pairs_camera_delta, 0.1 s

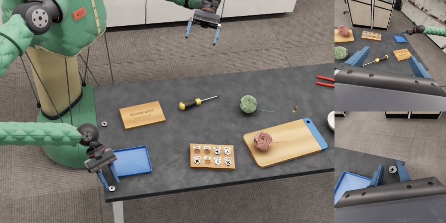R -213 274 1777, 42 90 14, -80 44 -41, 37. L 144 -311 1983, -26 92 -30, -97 -25 5, 110. Camera 1611, 5 -62 -78

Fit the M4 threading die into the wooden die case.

R: position x=+1 y=+12 z=+11 | L: position x=+0 y=+0 z=+0 rotation rx=-0.1 ry=+0.0 rz=+0.0
